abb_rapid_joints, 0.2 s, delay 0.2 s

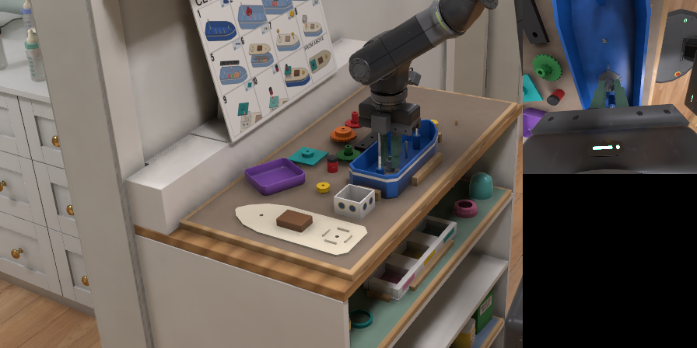R joints 12 28 97 0 55 86, 460 -154 56, 0 0 -100, -99 14 0, 14. Torso joints 366. Base. Camera -49 1303 857, 43 -77 -47, -89 -44 -8
MoveAbsJ [12.3,28.2,97.3,0.2,54.6,85.7], vmax, fine, tool0;
g_MoveTo 13.9;
Set_torso [366.4];
Set_base [0.0,0.0,0.0];

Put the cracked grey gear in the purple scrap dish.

MoveAbsJ [12.3,26.0,95.8,0.2,58.2,85.7], vmax, fine, tool0;
g_MoveTo 0.0;
Set_base [0.0,0.1,0.0];
